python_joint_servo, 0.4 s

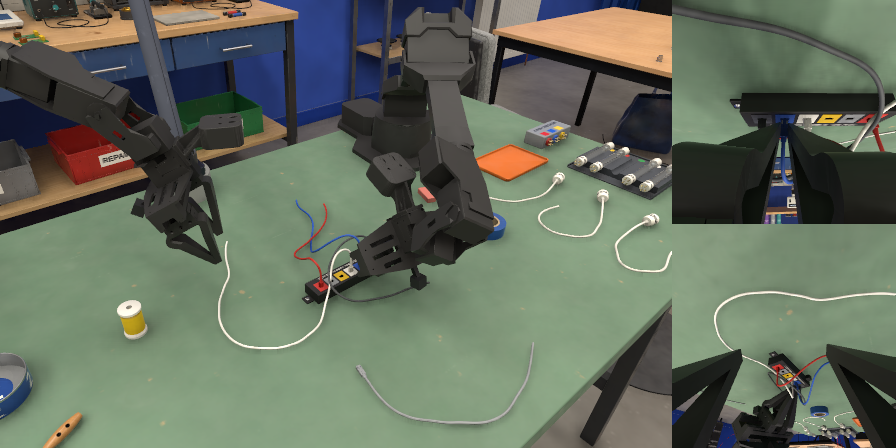R joints 59 13 102 2 38 -9, 306 -46 897, 22 40 -89, -92 39 -5, 66. L joints 33 51 58 31 107 -143, 376 144 836, -72 -12 -68, 10 -99 7, 5. Camera 816 -196 1268, -69 46 -56, 54 84 1
right.servo_j([1.038, 0.230, 1.784, 0.029, 0.655, -0.164])
right.gripper.move(0.066)
left.servo_j([0.578, 0.885, 1.018, 0.543, 1.865, -2.504])
left.gripper.move(0.005)

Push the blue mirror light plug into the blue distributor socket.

left.servo_j([0.578, 0.888, 1.016, 0.545, 1.883, -2.488])
left.gripper.move(0.000)
